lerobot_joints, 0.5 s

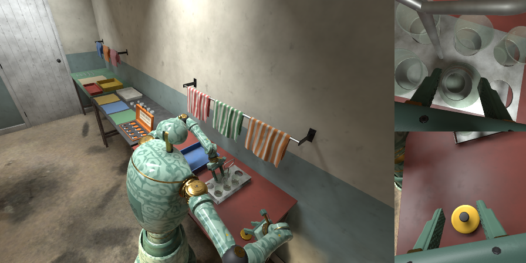R joints 101 108 -104 105 -78 97 -132, 304 -439 89, 0 71 -71, 100 0 0, 50. L joints 114 14 -114 107 106 -43 13, 435 -76 80, 2 -49 -87, -100 -4 0, 57. Torso joints 242. Base. Camera -307 -724 1084, 53 64 -55, 78 -63 2
{"right_j1.pos": 100.8, "right_j2.pos": 107.5, "right_j3.pos": -104.4, "right_j4.pos": 105.1, "right_j5.pos": -77.6, "right_j6.pos": 96.9, "right_j7.pos": -131.5, "right_grip.pos": 45, "left_j1.pos": 114.4, "left_j2.pos": 13.9, "left_j3.pos": -114.1, "left_j4.pos": 107.1, "left_j5.pos": 106.1, "left_j6.pos": -43.3, "left_j7.pos": 13.4, "left_grip.pos": 52, "t1.pos": 241.9, "forward.pos": 0.0, "left.pos": 0.0, "turn_left.pos": 0.0}

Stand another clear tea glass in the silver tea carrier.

{"right_j1.pos": 100.8, "right_j2.pos": 107.5, "right_j3.pos": -104.4, "right_j4.pos": 105.1, "right_j5.pos": -77.6, "right_j6.pos": 96.9, "right_j7.pos": -131.5, "right_grip.pos": 45, "left_j1.pos": 114.4, "left_j2.pos": 13.7, "left_j3.pos": -114.1, "left_j4.pos": 106.9, "left_j5.pos": 106.3, "left_j6.pos": -43.5, "left_j7.pos": 13.5, "left_grip.pos": 62, "t1.pos": 241.8, "forward.pos": 0.2, "left.pos": -0.1, "turn_left.pos": 0.0}
